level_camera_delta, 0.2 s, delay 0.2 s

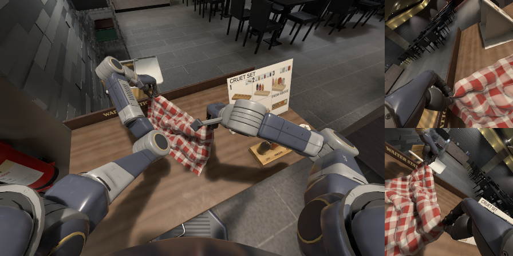R 73 427 317, -2 100 9, -21 -9 97, 0, tips 14 39 124, 24 47 125, 6 48 124, -10 43 56, -22 42 51. L -197 469 534, 4 100 7, -56 7 -83, 0, tips 11 -39 124, 17 -51 125, 5 -51 125, -10 -43 56, -22 -42 51. Base. Head 0 54. Camera 1453, 0 81 58, 100 0 0

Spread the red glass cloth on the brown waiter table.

R502476513504504501500t504531485i494486493m499487492r500500500l500500500 L483467483503490498500t507468485i502514494m499516492r500500500l501501500 B500500500
